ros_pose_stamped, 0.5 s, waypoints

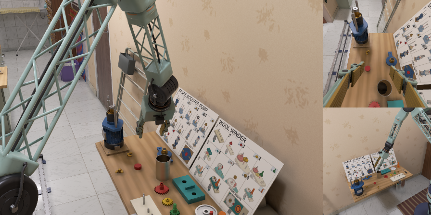R 792 -96 225, 46 32 -83, 54 -84 -2, 86. Base. Camera -425 -557 913, 87 29 -40, 32 -95 0
pose: {position: {x: 0.7918, y: -0.0957, z: 0.2246}, orientation: {x: -0.918, y: -0.267, z: -0.279, w: 0.091}}
gripper: {position: 0.0859}
base: {forward: 0.0000, left: 0.0000, turn_left: 0.000}

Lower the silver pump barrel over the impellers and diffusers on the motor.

pose: {position: {x: 0.7508, y: -0.1751, z: 0.1518}, orientation: {x: -0.884, y: -0.273, z: -0.364, w: 0.112}}
